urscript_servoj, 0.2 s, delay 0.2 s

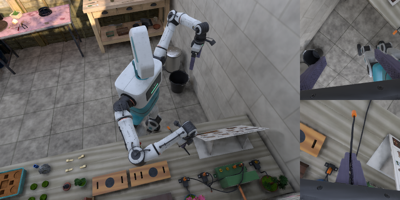R joints 90 44 -81 102 92 -100 -93, 459 -204 211, -1 -2 -100, 48 88 -2, 5. L joints 0 129 33 109 -41 102 -144, 308 314 442, 0 0 -100, 0 -100 0, 128. Torso joints 396. Base. Camera 495 -592 1273, -31 47 -83, 87 48 -6
servoj([1.5713, 0.7632, -1.4156, 1.7781, 1.5999, -1.7402, -1.6255]) # right
rq_move(246) # right
servoj([0.0043, 2.2552, 0.5802, 1.8993, -0.7202, 1.7737, -2.5104]) # left
rq_move(0) # left
set_torso([0.396])
set_base([0.000, 0.000, 0.0000])

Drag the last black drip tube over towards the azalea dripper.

servoj([1.5446, 0.7032, -1.4409, 1.6238, 1.5284, -1.7176, -2.0083]) # right
rq_move(255) # right
set_base([0.000, 0.000, -0.0002])
